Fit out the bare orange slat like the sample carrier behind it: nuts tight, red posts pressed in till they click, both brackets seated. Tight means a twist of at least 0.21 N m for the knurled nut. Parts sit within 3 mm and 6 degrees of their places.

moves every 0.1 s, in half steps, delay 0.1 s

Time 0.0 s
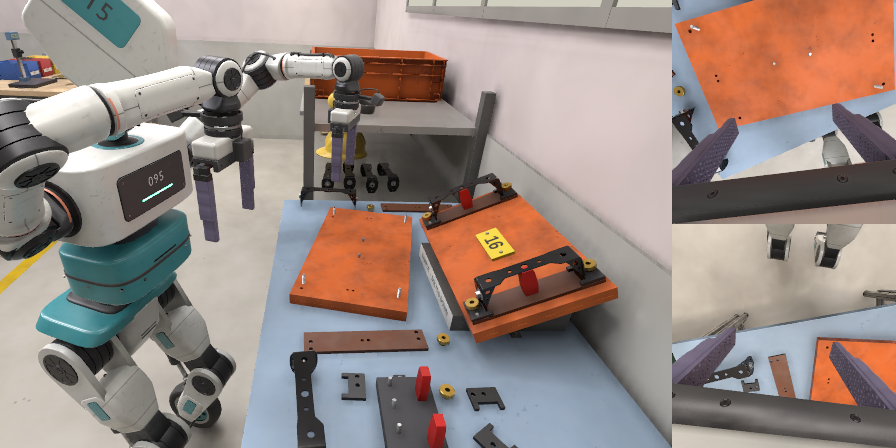C528 R453595425500600500528500596128e408540366 L508601515500600500472500404128e448543558

hold
B504500494
B515500479
B528499462
L506504495 B535498452
R503502495 B534498454
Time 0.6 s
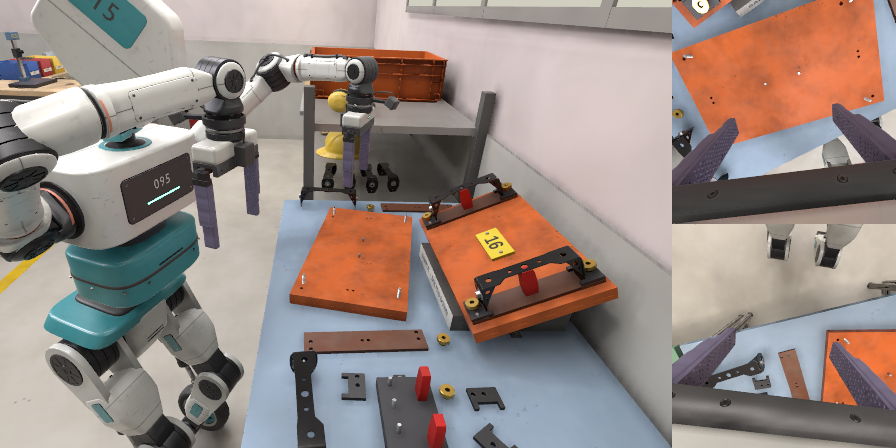C528 R458595413500600500538500593128e407540359 L522602497500600500462500407128e466543546

L499498499 B526499465
B512500484
R497498505 L497498505 B504500504
B505500522
B512501536
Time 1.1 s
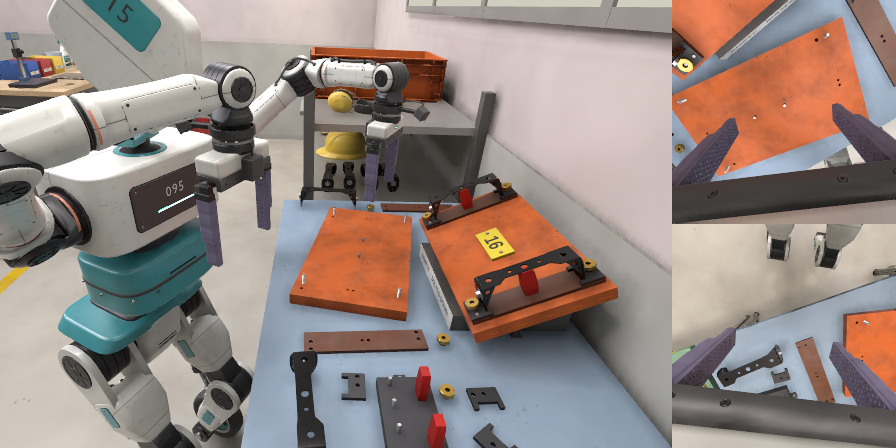C528 R462595407500600500541500591128e410540354 L530601488500600500459500409128e477543539

R506502500 L504504502 B519501548
B523501558
R501500501 B526501566
B527502570
L500500500 B527502570
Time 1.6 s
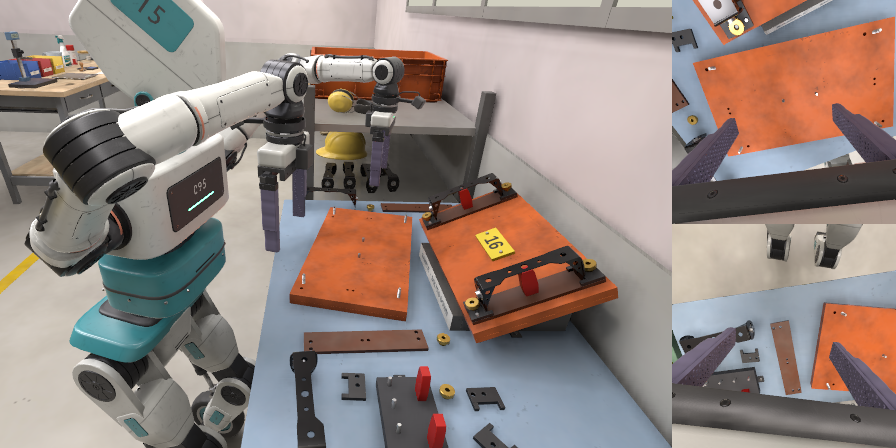C528 R485595422500600500520500598128e446540359 L532601517500600500480500402128e468543554

B526502566
R499500501 B523501560
B519501550
B514501537
R499500499 B509500523
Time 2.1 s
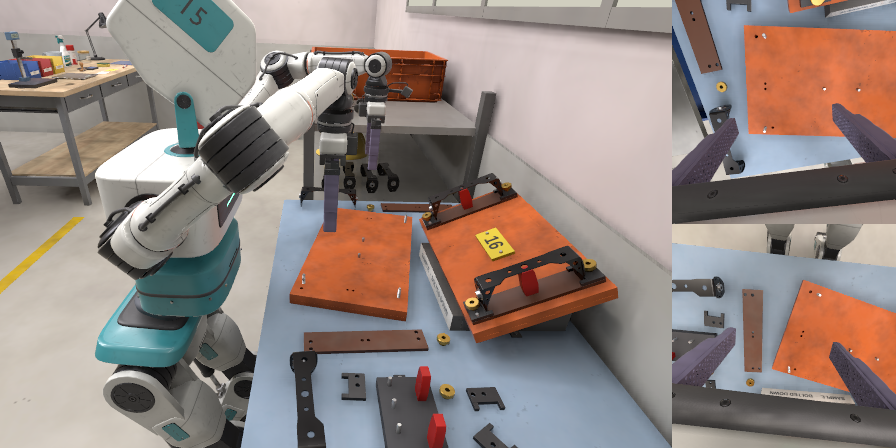C528 R502595440500600500499500600128e477540370 L529602542500600500501500400128e457543566

L500500497
R499500496
L500498497
hold
hold
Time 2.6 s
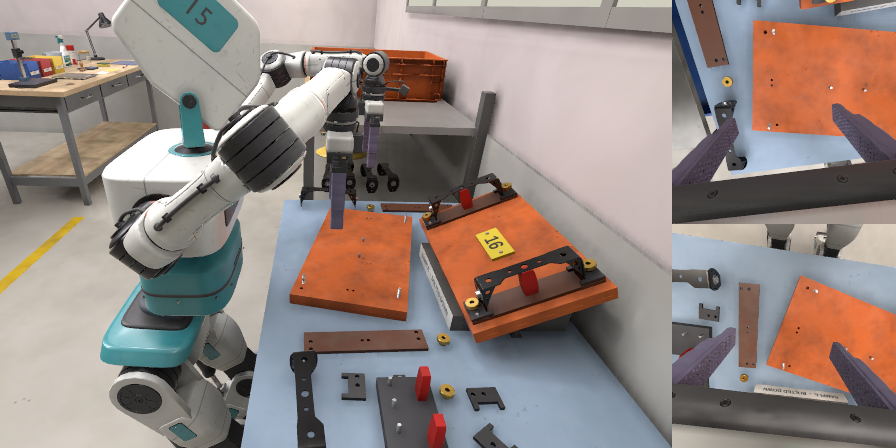C528 R503595441500600500497500600128e479540371 L528601544500600500503500400128e457543566

hold
hold
R503508495 L497490500500498500500
R508520491 L489478499500492500500
R513538481 L468470497500480500500
R520552472 L439470495500468500500
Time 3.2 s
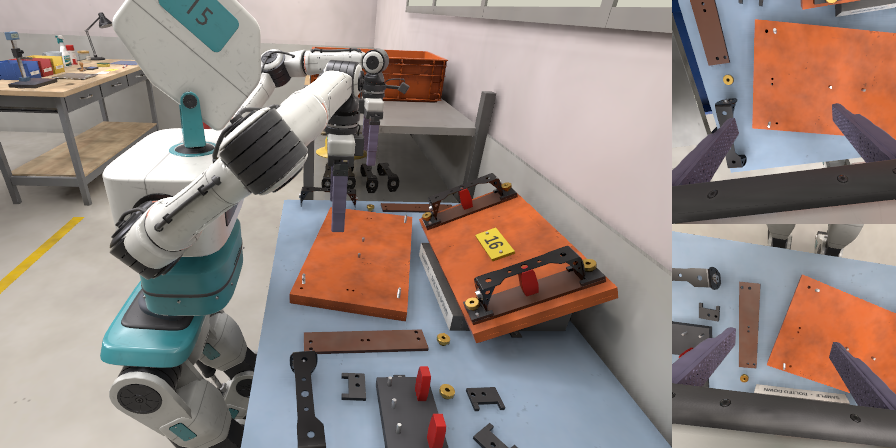C528 R504599439500600500497500600128e480542368 L526598543500600500507500400128e454542566

R525568462500498500500 L414478493500454500500
R530580458500498500460e509538462 L399490491500442500500
R533584455500498500460e507538462 L393496490499436501500
R531584454500498500460e506540465 L391500492499434501500
R531586454e505542466 L391504492500434503500
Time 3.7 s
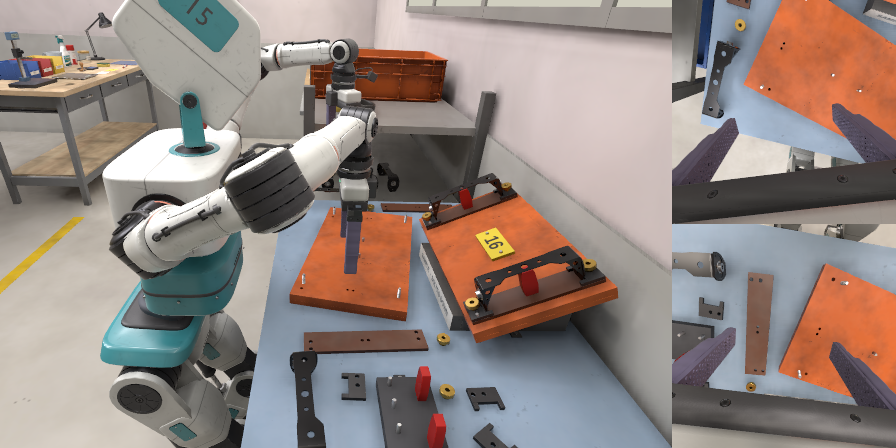C528 R512619428499600500496500600128e482553358 L501594541501600500555499416128e432542575

R531586457499498499460 L394508492500440503500
R530584458499498499479 L411516493500452503500
R527582461499498499500 L431524494498464504500
R522572470 L459526496499478501500
R515560481 L482522497499488501500
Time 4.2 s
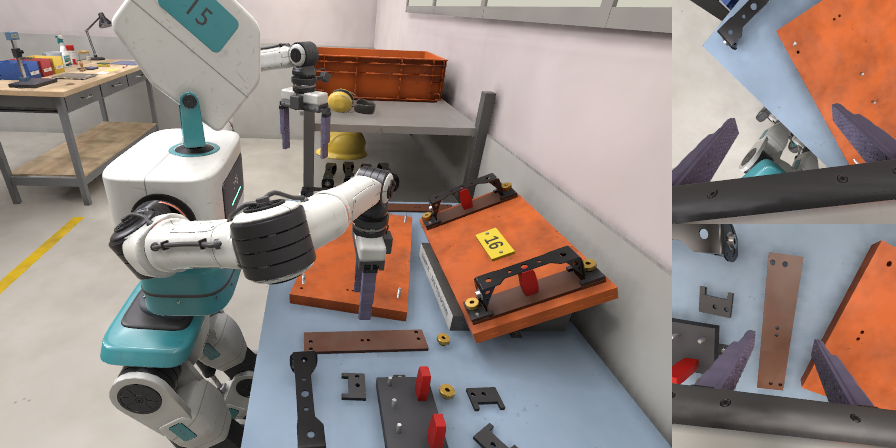C528 R520642417500600500494500600077e484565352 L478599540501600500586499449128e417550582

R508540491 L494512500
R503524495e501504499
R501510499
R500504500
R500502500
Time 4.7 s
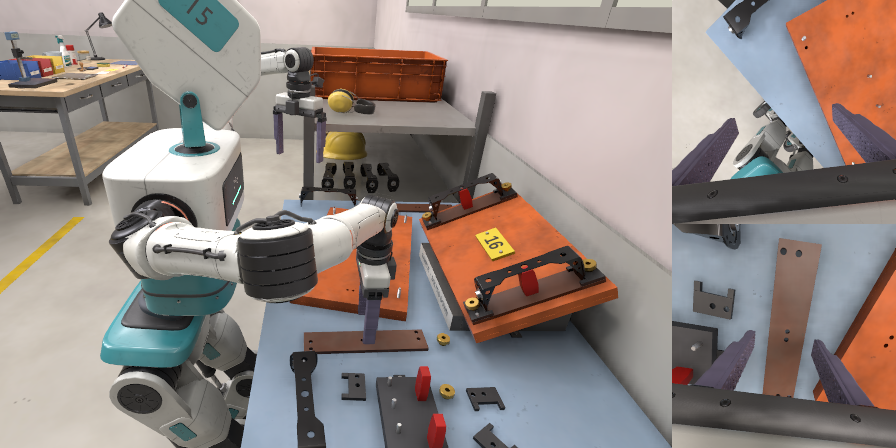C528 R521650415500600500494500600077e485567351 L476601539500600500588500452128e417551582

L500500500
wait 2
R500508503500498500500
R502520506
R502538506501498501500
R501548504
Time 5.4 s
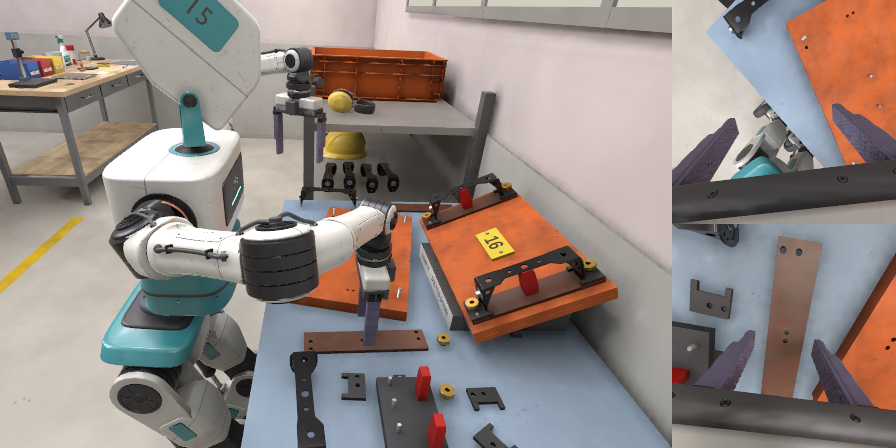C528 R522654416500600500493500600077e486569352 L476601539500600500588500452128e417551582

R500542503500498500500
R500528503
R500514500
hold
hold
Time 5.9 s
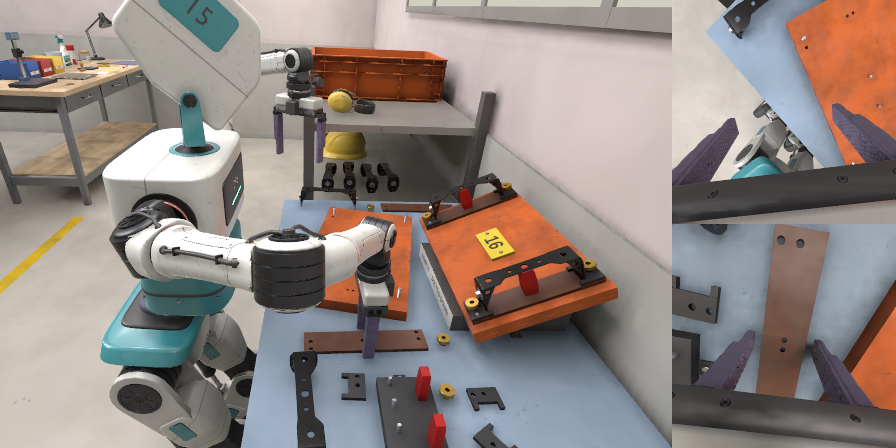C528 R522662416500600500492500600077e488573353 L476601539500600500588500452128e417551582

hold
R500500500500500500460
R500500500500500500460
R500500500500500500460
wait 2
R500500500500500500460
R500500500500500500490
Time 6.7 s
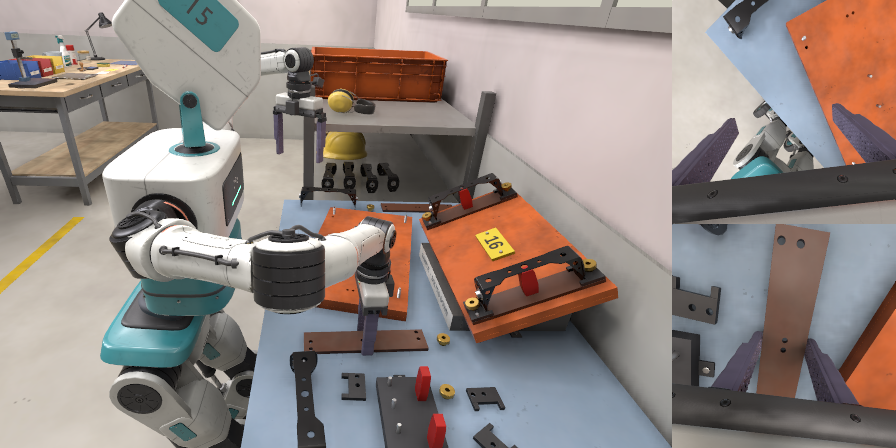C528 R522662416500600500492500600058e488573353 L476601539500600500588500452128e417551582

R500500500500500500490
R500500500500500500490
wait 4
R500496500
R500486500
R500460503500502500500
R501430507501506499500e489464502
R499408520500512497500
R493396538499516499500
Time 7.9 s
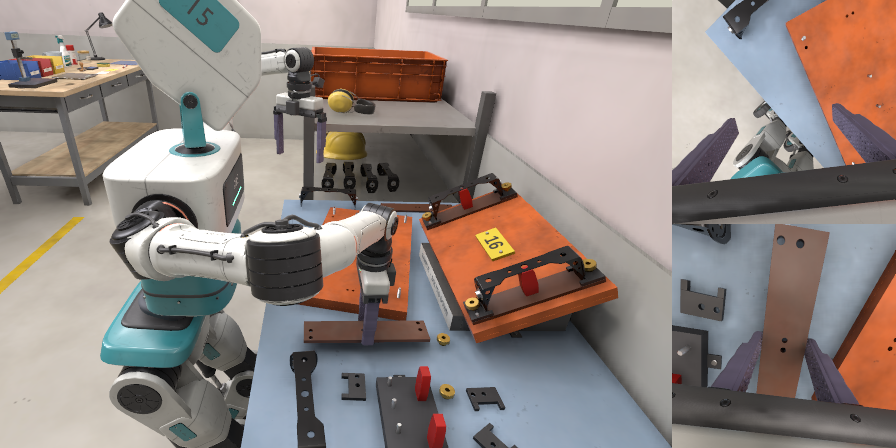C528 R521650418500600500497500600058e486567353 L476601539500600500588500452128e417551582

R489410563500518500500
R483436584500518500500e516458561
R478466596500518500500e524468575
R480484601501516499500e525480579
R482496588501512499500e521488572
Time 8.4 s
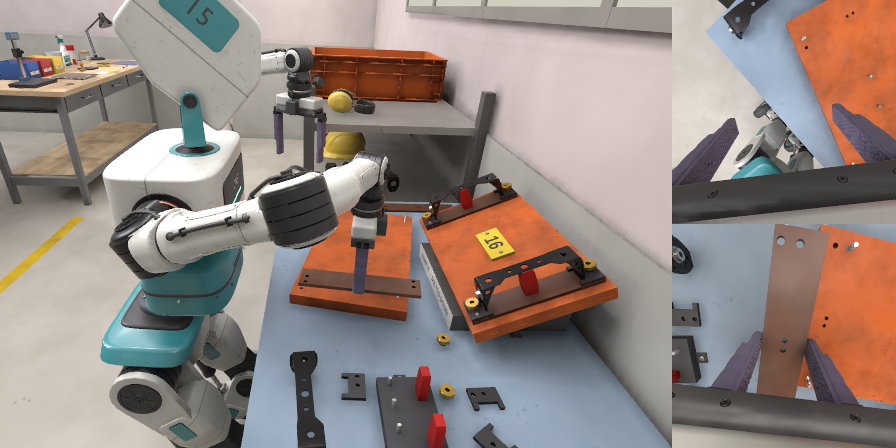C528 R517636440499600500515501599058e491557371 L476601539500600500588500452128e417551582

R486500571501510499500e515494559
R490504546e509498540
R494506524e506502522
R499502508500502500500e502502506
R500496503e500500503
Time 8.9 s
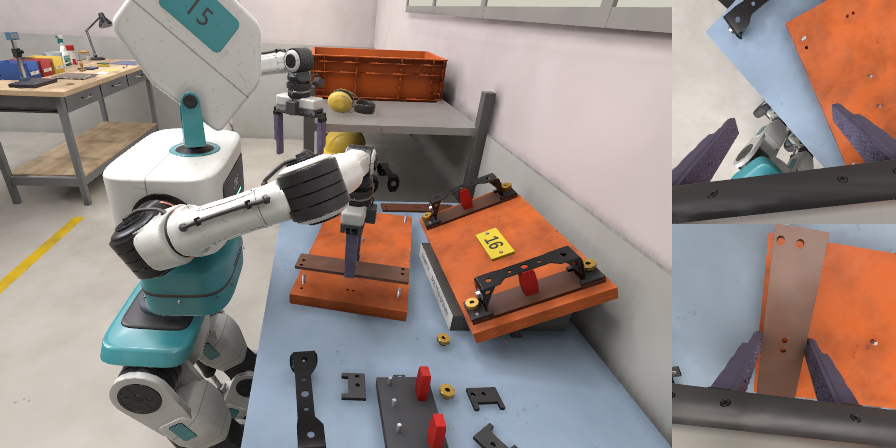C528 R514638452500600500520500598058e494557381 L476601539500600500588500452128e417551582

Re499498499
hold
hold
hold
R498504504500498500500
R497514505
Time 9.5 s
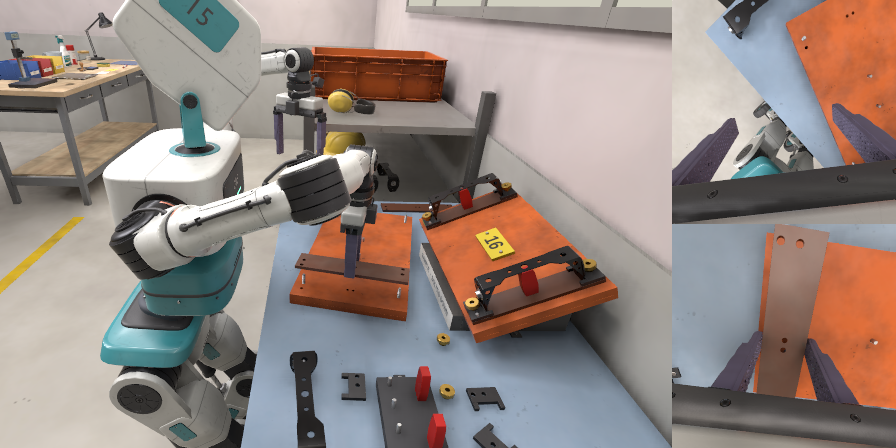C528 R514639452499600500520500598058e494558381 L476601539500600500588500452128e417551582

R497528505
R500534506500498500500
R500530503
R499518501e503506503
R500508500
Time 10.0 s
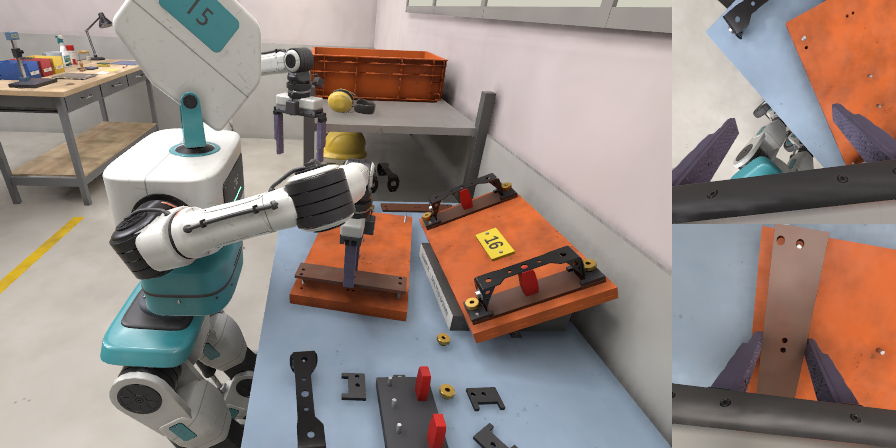C528 R514648453499600500518500598058e496562383 L476601539500600500588500452128e417551582

R500502500
hold
hold
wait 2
R499498501
R499502501
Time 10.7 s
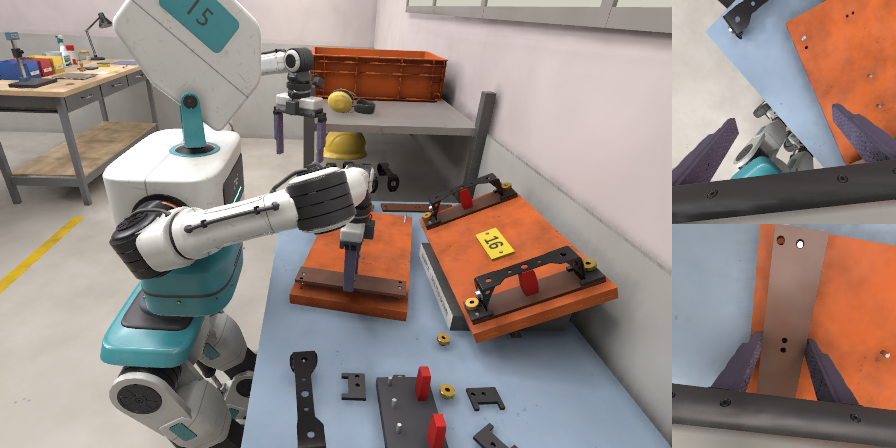C528 R514649453499600500519500598058e496562383 L476601539500600500588500452128e417551582

R499508499
R499512499
R500514500
R500512500
R499506501
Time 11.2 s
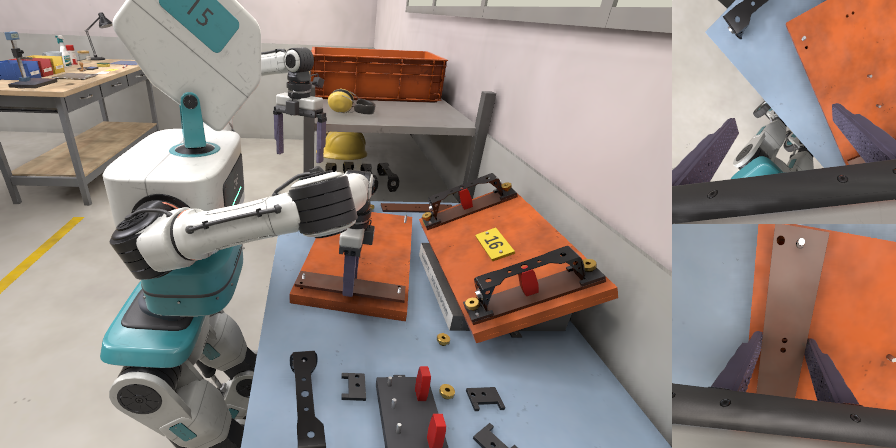C528 R514654453499600500518500598058e497564384 L476601539500600500588500452128e417551582

R499500501
R500496500
hold
hold
R500502500500500500513
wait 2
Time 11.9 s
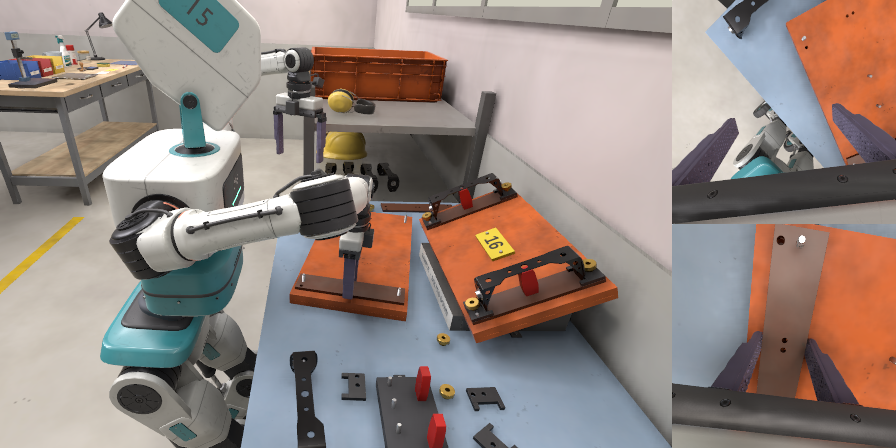C528 R514655453499600500519500598058e498565384 L476601539500600500588500452128e417551582

hold
hold
R499500499
hold
hold
R500488500
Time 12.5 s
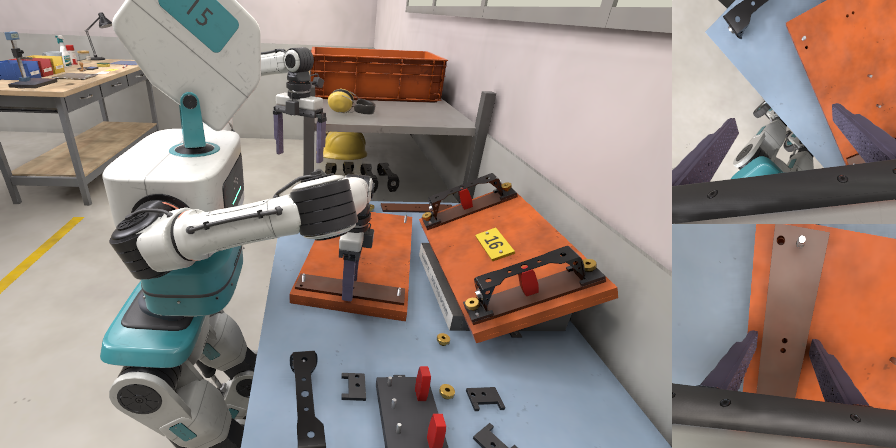C528 R514655453499600500519500598071e498565384 L476601539500600500588500452128e417551582

R501474499501504501506e493482495
R505452490501514501500
R511436479500524503500
R524432458501536504500
R538438434501546504500
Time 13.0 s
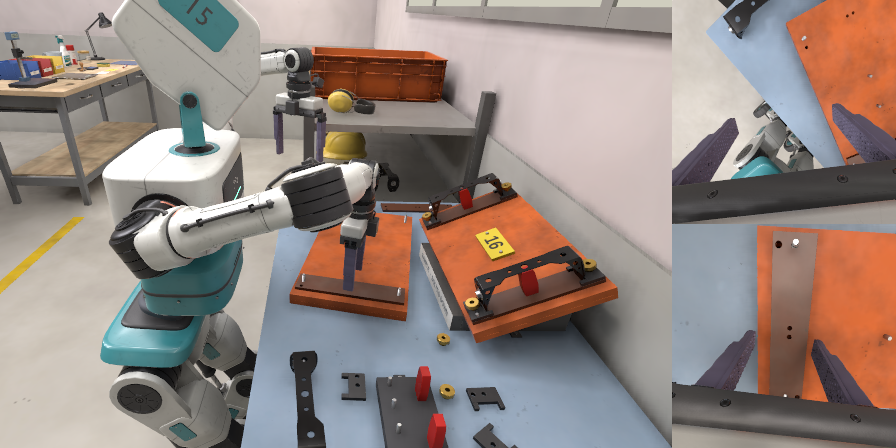C528 R517641448498600501536500593077e494559378 L476601540500600499588500452128e417551582

R546454419502552506500
R552472414502556506500e475494442
R554484410504560504500
R554492410504562504500
R555498409504564504500
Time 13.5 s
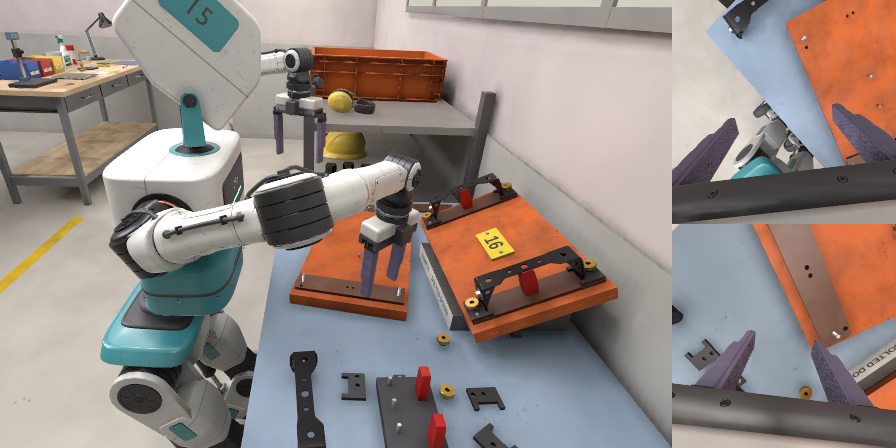C528 R531634424495600507579500561077e487558362 L476601539500600499588500452128e417551582

R558500409505566503500
R558500409504568502500e480508462
R557500410504568502500e481506469
R558500409506566500500e483508472
R560500407506566498500
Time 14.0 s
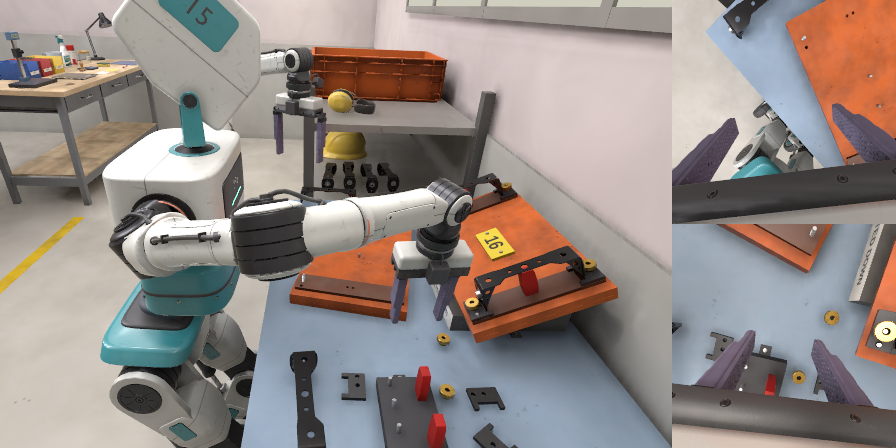C528 R547634399499599515600501501077e482562351 L476601539500600499588500452128e417551582

R560500407506566498500
R558502409506564498500
R558510409503560497500
R558516409503558497500
R558528412503554495500
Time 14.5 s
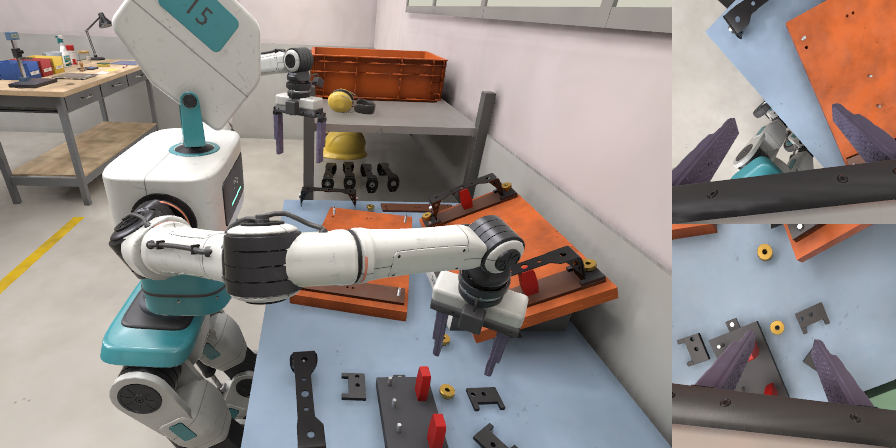C528 R563635374511598518583501444077e482567348 L476601539500600500588500452128e417551582

R553542418503548495500
R538554440502538496500
R525556465500528497500
R514542482499518499500
R507526493499510499500
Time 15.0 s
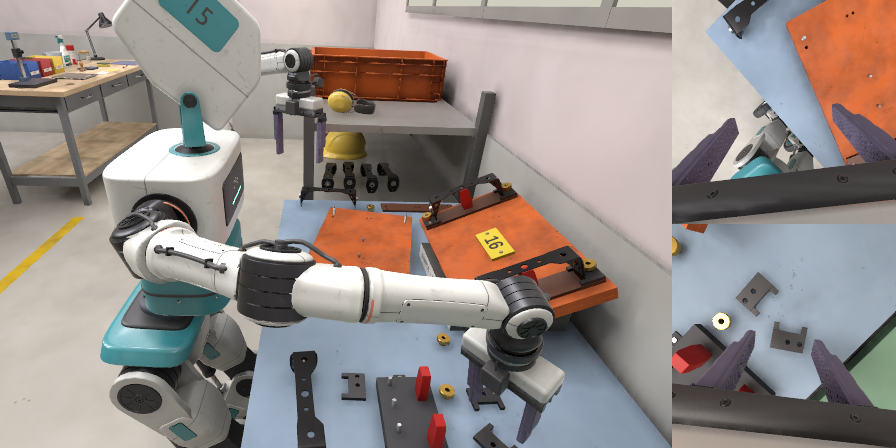C528 R572648359518597515560501420077e485574348 L476601539500600500588500452128e417551582

R501514499
hold
hold
R500500500
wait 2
R504510499500502500500
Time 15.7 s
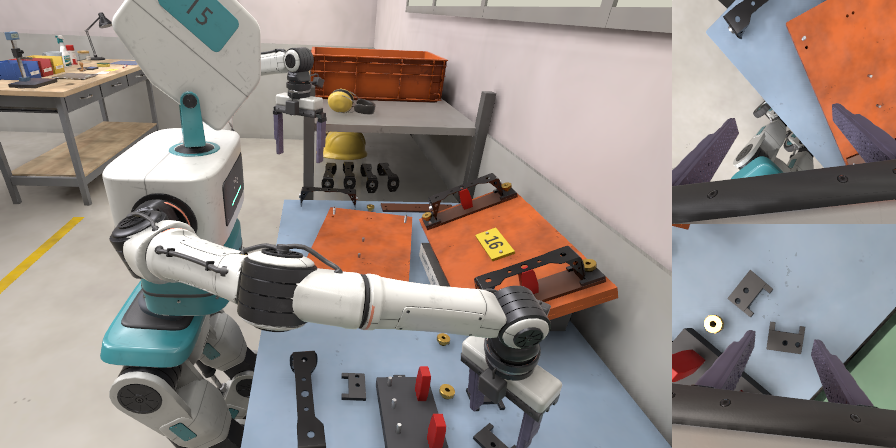C528 R572650359519597514558500419077e485575348 L476601539500600500588500452128e417551582

R507522499
R507538499
R504548499
R503542500
R501528501
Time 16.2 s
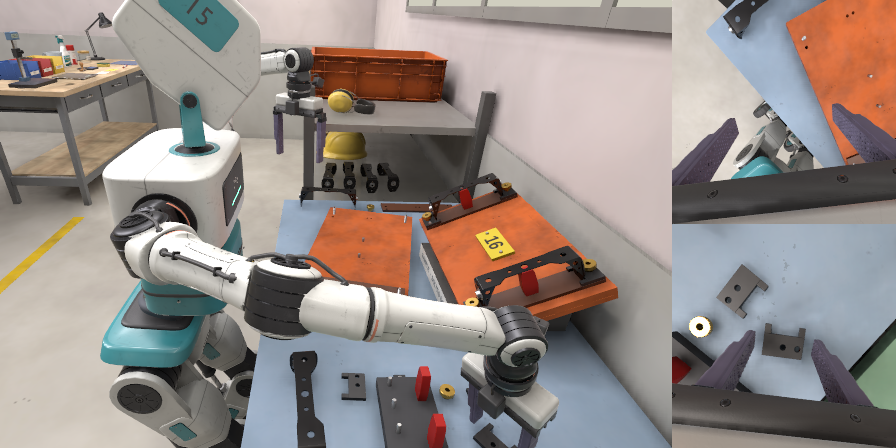C528 R574660359519597514558500418077e487580349 L476601539500600500588500452128e417551582

R499514501
hold
hold
hold
R501500499500500500460
R500500500500500500460
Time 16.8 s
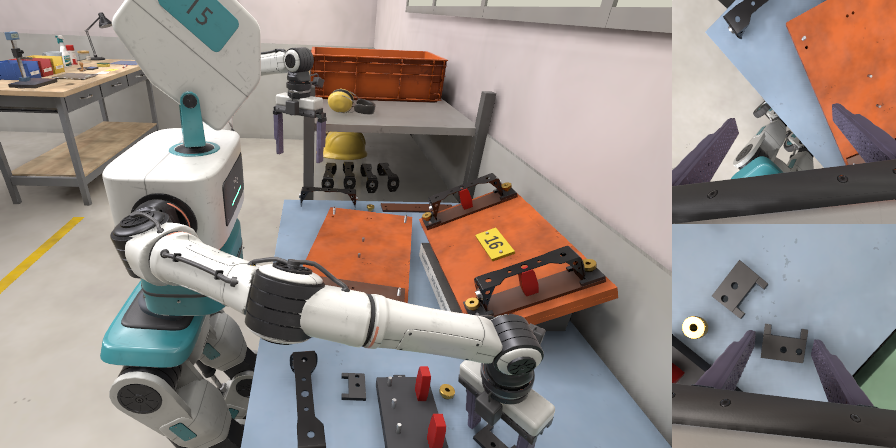C528 R574661359519597514558500418077e487581349 L476601539500600500588500452128e417551582

R501500501500500500460
R500498500
hold
R500500500501500499460
R500500500501500499490
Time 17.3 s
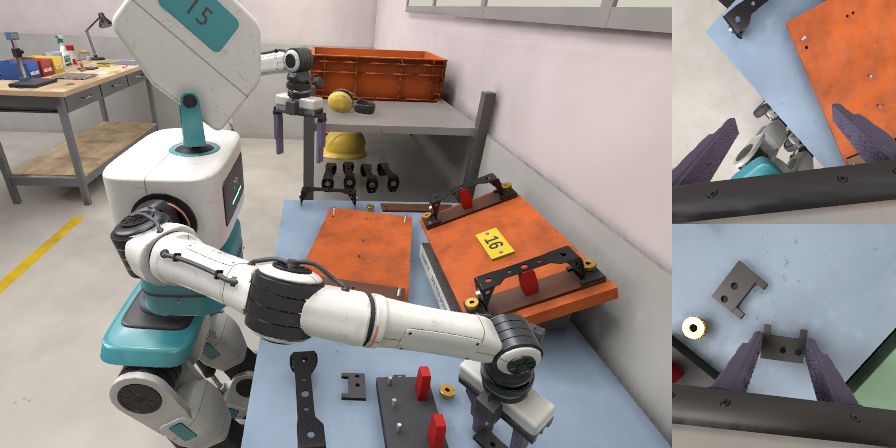C528 R574661359520597514558500418058e487581349 L476601539500600500588500452128e417551582

R500500500500500500490
R500500500500500500490
hold
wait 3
R500496500
R500488500500498500500
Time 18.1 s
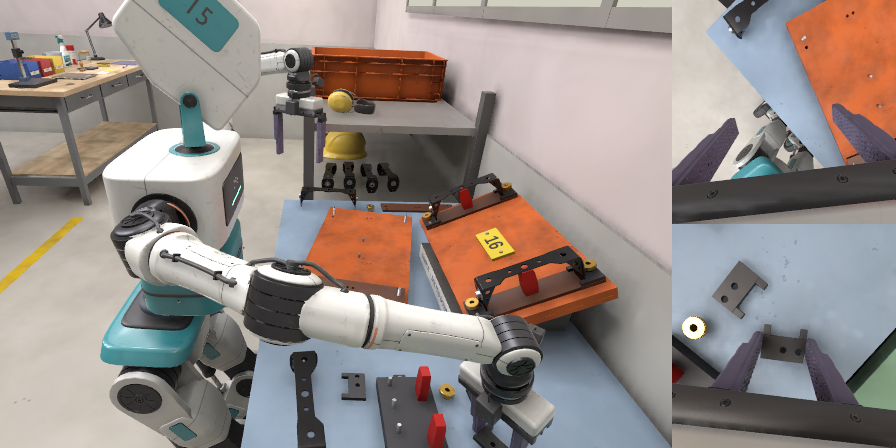C528 R574661359520597514558500418058e486581348 L476601539500600500588500452128e417551582

R498464504500488500500
R496440511500478500500
R490424531500464500500
R483420553500450500500
R473432575499440501500
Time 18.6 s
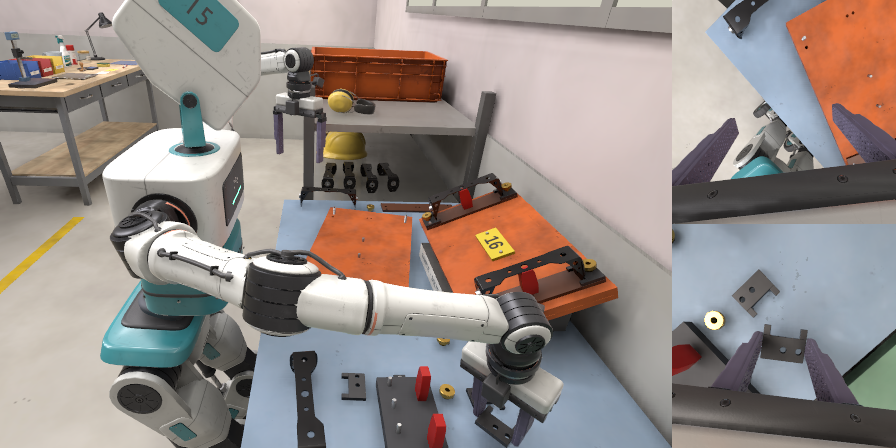C528 R572647364517597518574500433058e486575349 L476601539500600500588500452128e417551582

R467450590499434501500
R466468597501430501500
R464480598501428501500
R463490597501428501500
R464496596501428501500
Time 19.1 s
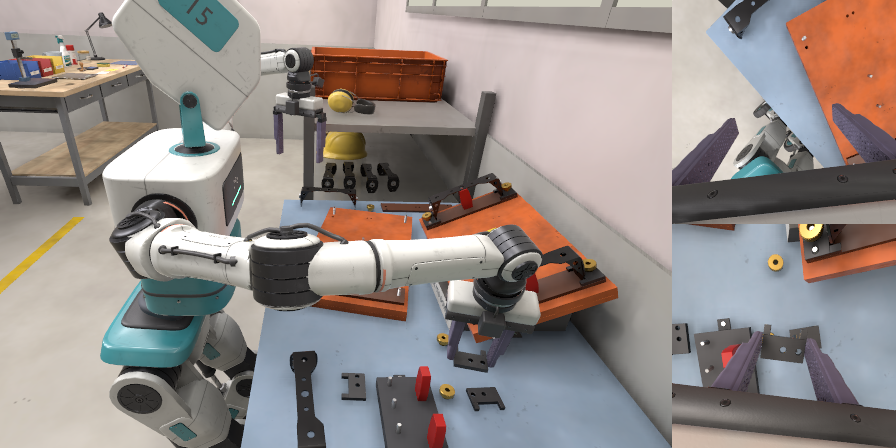C528 R563637389502597524600500492058e489571355 L476601539500600500588500452128e417551582

R464500596501426501500e521496545
R464500596500426500500
R466498594500428500500
R466500594501428501500
R464500596501428501500
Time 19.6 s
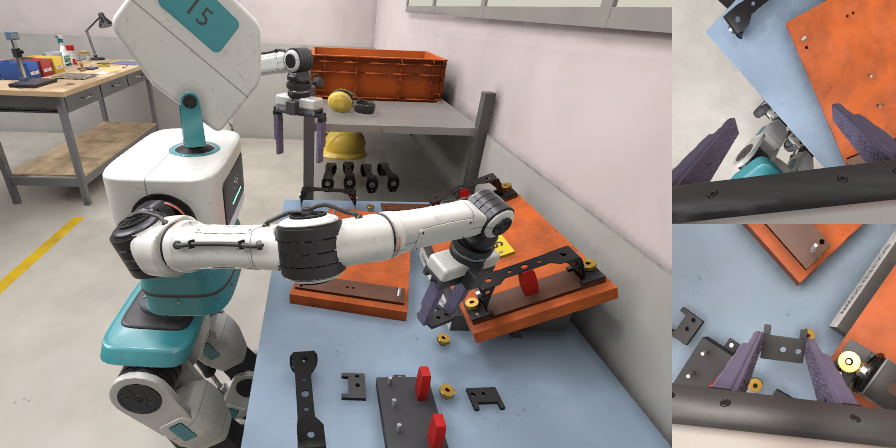C528 R553637415486597520581500558058e496571370 L476601539500600500588500452128e417551582

R466500597500432500500
R467500596501438499500
R467504593501442499500
R472512578500454500500
R479518561500468500500
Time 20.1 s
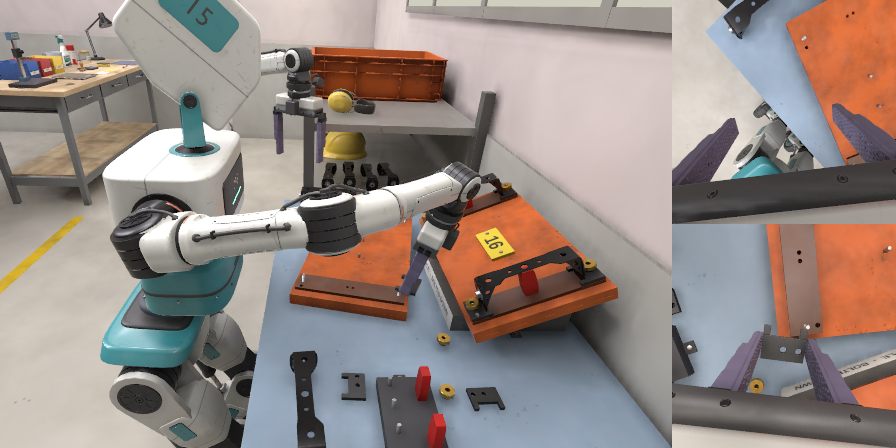C528 R544638441477597508533500594058e501573390 L476601539500600500588500452128e417551582

R488518537500480500500e502504536
R495516515501488499500
R500508506
R500504500
hold
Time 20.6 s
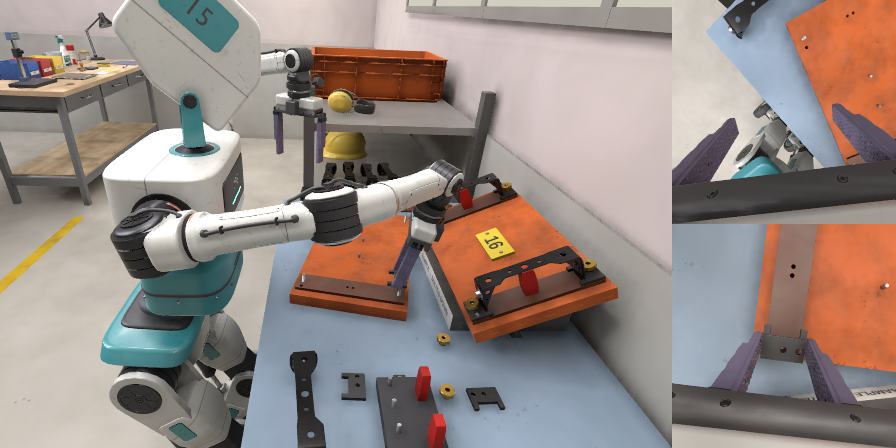C528 R542642448476597505519499598058e501574395 L476601539500600500588500452128e417551582

R500500500
hold
R500498500499498501500
hold
R500500500500500500500
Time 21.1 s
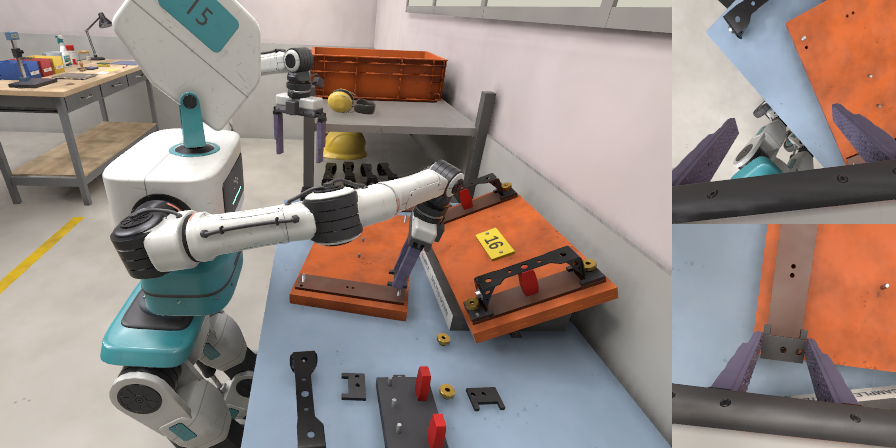C528 R542642448476597504519500598058e501574396 L476601539500600500588500452128e417551582

hold
hold
R500506500
R500514500
R500520500
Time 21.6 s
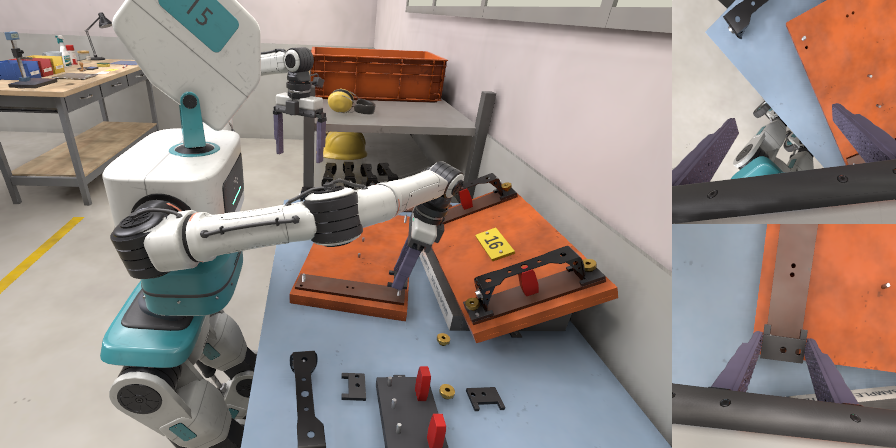C528 R542643448476597505519500598058e501575395 L476601539500600500588500452128e417551582

R500522500
R500520500
R500516500
R500510500
R500506500
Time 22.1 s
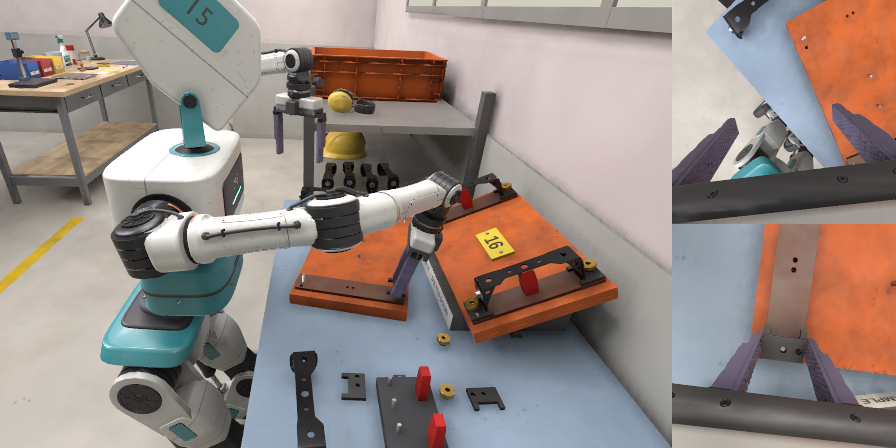C528 R542648448476597505519500598058e502578395 L476601539500600500588500452128e417551582

hold
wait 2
R500502500
R500508500
R500514500
R500516500
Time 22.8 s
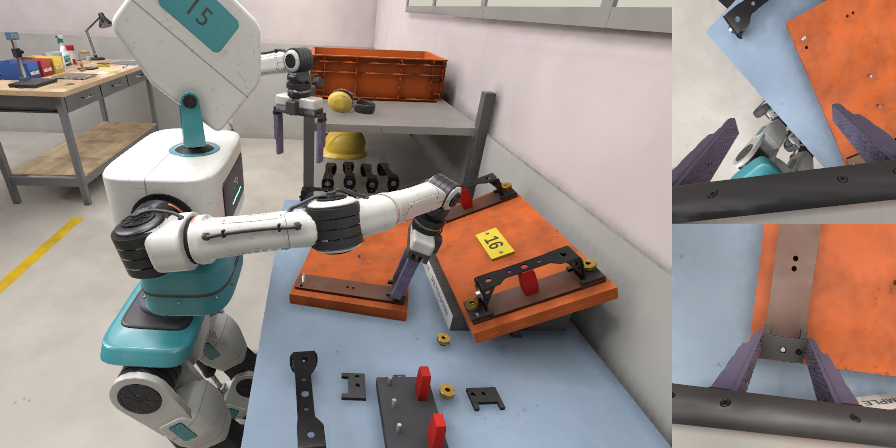C528 R542650448476597505519500598058e502579395 L476601539500600500588500452128e417551582

R500512500
R500506500
R500502500
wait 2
R500502500500500500513
hold
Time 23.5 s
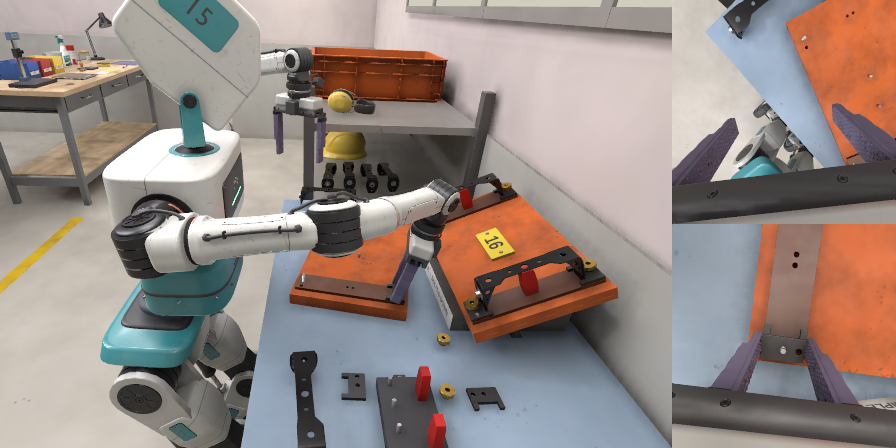C528 R542652448476597505519500598058e502579395 L476601539500600500588500452128e417551582

hold
hold
hold
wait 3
R500488500
R499474499500502500464
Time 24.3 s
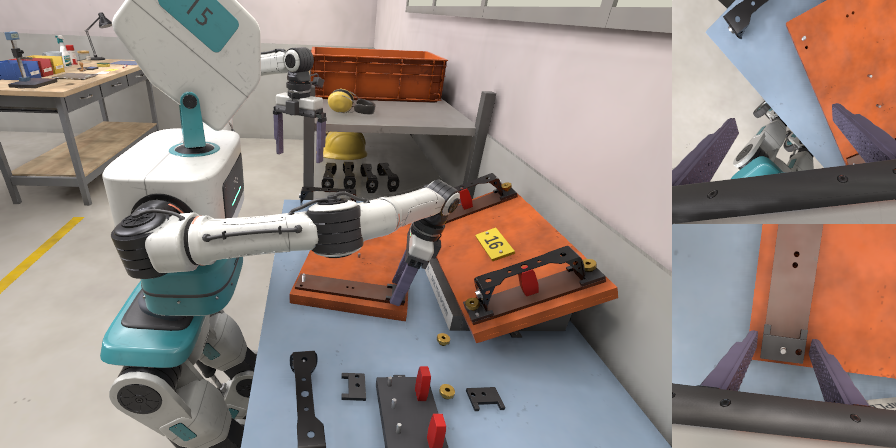C528 R542652448476597505519500598071e502579395 L476601539500600500588500452128e417551582

R501452492500508500500
R501434477500516497500
R503432449499526496500
R503440422498534494500e480456419
R504458405498540494500e472460408
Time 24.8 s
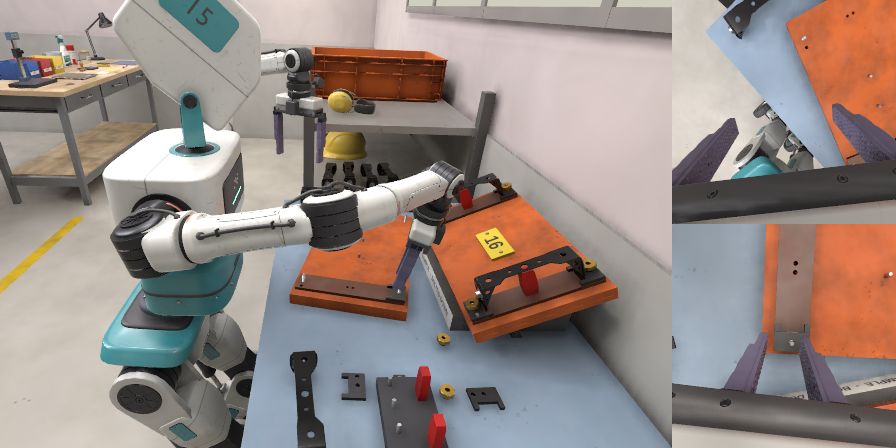C528 R542637440480598507534500594035e499569382 L476601539500600499588500452128e417551582

R504474398498542494500e468474406
R504486393496544496500e463484410
R504494390493546495500e460488418
R505498391493548495500e458492425
R505500391492548494500e456496432
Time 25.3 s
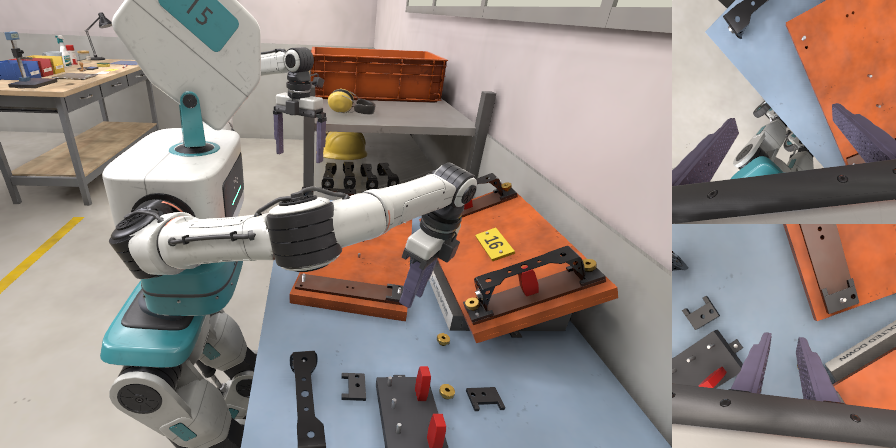C528 R543632411490599510570500572035e488565358 L476601539500600499588500452128e417551582

R504500390492548494500e457498439
R501500390492548497500e458500446
R503500388492546497500e462500454
R504502390492544497500
R503502391492540499500
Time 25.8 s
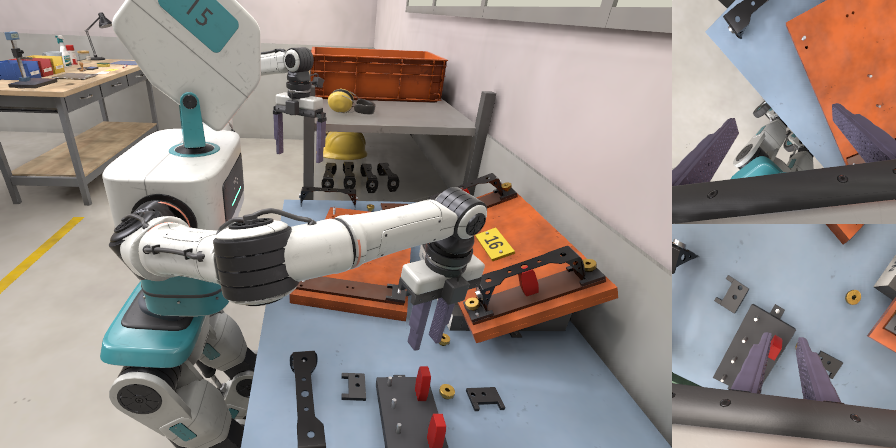C528 R544632380499600506594499533035e477565343 L476601539500600500588500452128e417551582

R502504394492536499500
R503512409493530498500
R502518429494522500500
R501520456497512500500
R501518480497506500500
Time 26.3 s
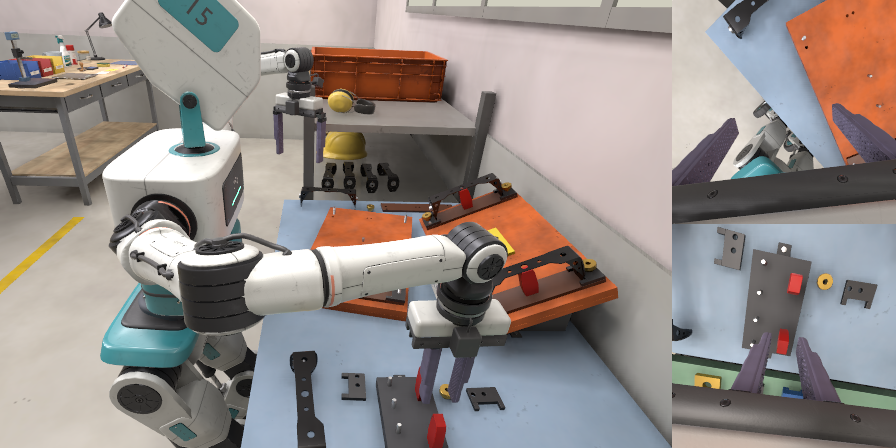C528 R545635356500600501600500505035e472568337 L476601539500600500588500452128e417551582

R499512493
hold
R500502500
hold
R500500500
hold
